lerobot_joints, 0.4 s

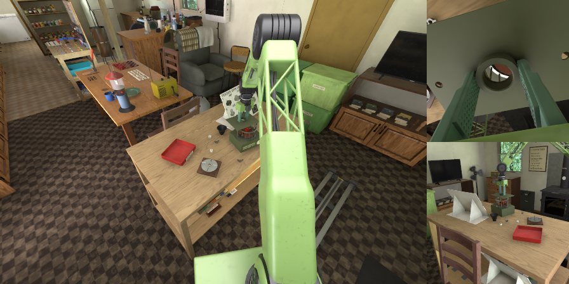R joints 9 49 89 0 41 -31, 940 -147 205, 0 0 -100, 37 -93 0, 48. Torso joints 816. Base. Head -8 43. Camera 22 182 892, 72 -10 -68, -14 -99 0
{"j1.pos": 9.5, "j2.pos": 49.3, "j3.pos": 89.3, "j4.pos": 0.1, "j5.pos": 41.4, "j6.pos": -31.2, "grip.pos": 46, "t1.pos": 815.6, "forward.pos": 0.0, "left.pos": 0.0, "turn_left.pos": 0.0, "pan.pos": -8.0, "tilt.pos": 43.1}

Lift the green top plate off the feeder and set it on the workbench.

{"j1.pos": 3.2, "j2.pos": 50.9, "j3.pos": 85.7, "j4.pos": -0.1, "j5.pos": 43.5, "j6.pos": -29.8, "grip.pos": 36, "t1.pos": 815.6, "forward.pos": 0.0, "left.pos": 0.0, "turn_left.pos": 0.0, "pan.pos": -8.1, "tilt.pos": 43.0}
